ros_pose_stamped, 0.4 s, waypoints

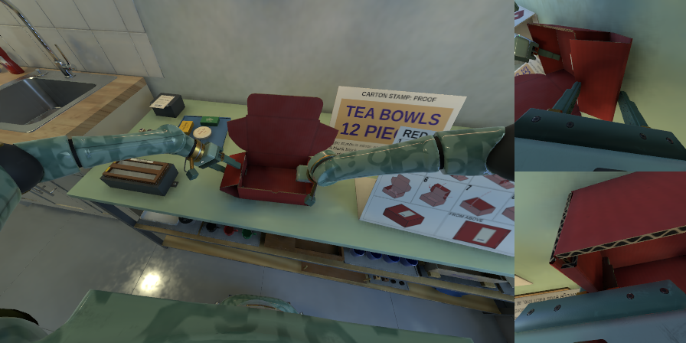R 541 -142 25, 48 -2 -88, 3 100 -1, 9. L 532 142 66, 17 -69 -71, 19 72 -66, 68. Base. Head 6 52. Camera 151 7 540, 62 6 -78, 10 -100 0
right_pose: {position: {x: 0.5406, y: -0.1424, z: 0.0245}, orientation: {x: 0.013, y: 0.968, z: -0.006, w: 0.250}}
right_gripper: {position: 0.0093}
left_pose: {position: {x: 0.5320, y: 0.1422, z: 0.0658}, orientation: {x: 0.058, y: 0.922, z: -0.366, w: 0.113}}
left_gripper: {position: 0.0678}
base: {forward: 0.0000, left: 0.0000, turn_left: 0.000}
head: {pan: 0.100, tilt: 0.901}

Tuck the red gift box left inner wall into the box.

right_pose: {position: {x: 0.5402, y: -0.1404, z: 0.0186}, orientation: {x: 0.014, y: 0.967, z: -0.007, w: 0.255}}
right_gripper: {position: 0.0075}
left_pose: {position: {x: 0.5285, y: 0.1268, z: 0.0708}, orientation: {x: 0.059, y: 0.921, z: -0.368, w: 0.113}}
left_gripper: {position: 0.0589}
base: {forward: 0.0000, left: -0.0002, turn_left: -0.001}
head: {pan: 0.098, tilt: 0.901}
